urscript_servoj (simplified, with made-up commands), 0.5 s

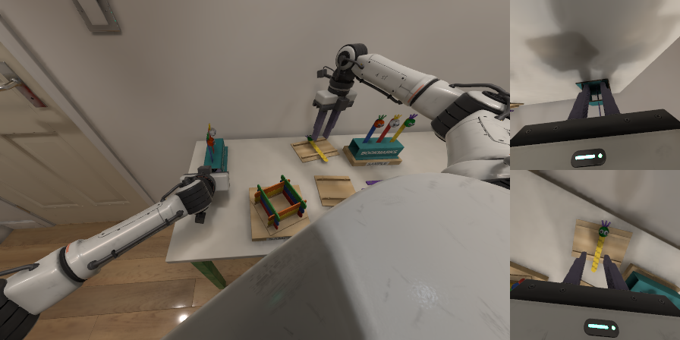R joints 60 77 -52 76 -95 97 11, 426 -562 87, 0 6 -100, -25 -97 -6, 42. L joints 63 3 -91 86 14 -58 70, 555 -162 19, 69 -41 -59, 51 86 0, 26. Torso joints 280. Base. Head -35 48. Camera 133 -45 487, 55 -39 -74, -58 -82 0
right: servoj([1.0513, 1.3421, -0.9123, 1.3215, -1.6530, 1.6912, 0.1977])
right: rq_move(171)
left: servoj([1.1021, 0.0580, -1.5889, 1.4968, 0.2475, -1.0117, 1.2148])
left: rq_move(203)
set_torso([0.280])
set_base([0.000, 0.000, 0.0000])
set_head([-0.6159, 0.8403])

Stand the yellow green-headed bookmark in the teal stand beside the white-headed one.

right: servoj([1.0556, 1.3183, -0.9289, 1.3129, -1.7155, 1.7031, 0.2767])
left: servoj([1.0973, 0.0542, -1.5958, 1.4774, 0.2689, -1.0080, 1.2063])
set_base([0.000, 0.000, 0.0001])
